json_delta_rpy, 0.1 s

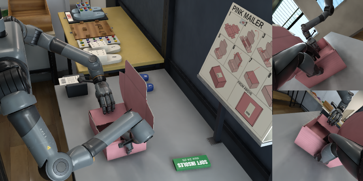R 473 -144 30, 0 6 -100, -9 99 6, 3, tips 17 38 122, 25 58 124, 6 58 123, -14 59 120. L 438 109 75, 3 -42 -91, -8 90 -42, 35, tips 17 -21 124, 26 -72 125, 6 -73 124, -15 -72 121. Base. Camera 154 -1181 1053, 27 79 -55, 95 -32 1

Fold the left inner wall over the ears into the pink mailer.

{"right": {"grip": 0.00}, "left": {"position": {"x": 0.9, "y": -0.2, "z": -6.9}, "rotation": {"roll": 3.7, "pitch": 0.3, "yaw": 0.0}, "grip": 0.36}}
